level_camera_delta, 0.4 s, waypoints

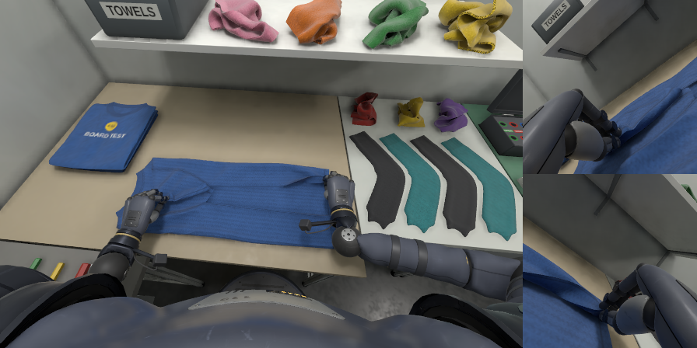R 214 570 335, 6 74 67, 8 -68 73, 0, tips 14 40 125, 21 52 126, 5 51 126, -13 47 122, -28 49 110. L -301 563 267, 7 73 68, -8 68 -73, 0, tips 14 -40 125, 22 -50 126, 4 -50 127, -12 -47 122, -28 -49 110. Base. Head 3 57. Camera 600, 0 84 54, 100 0 0

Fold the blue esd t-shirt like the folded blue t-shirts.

R500496498497500500516t501486499i500515500m499517499r499522500l499524501 L500497499497500500515t501513500i499482500m499484500r500482500l500476500 B500500500
